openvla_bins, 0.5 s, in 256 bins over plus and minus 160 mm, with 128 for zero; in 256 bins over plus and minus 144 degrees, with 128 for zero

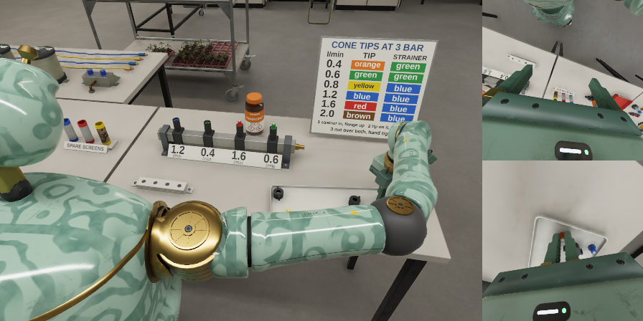R 382 105 841, 3 74 67, 46 59 -67, 10. L -471 -101 596, 3 74 67, -100 -1 6, 110. Base. Camera 674, -4 -75 -66

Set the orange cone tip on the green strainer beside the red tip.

125 100 104 128 128 128 18 128 128 128 128 128 128 255 128 128 128
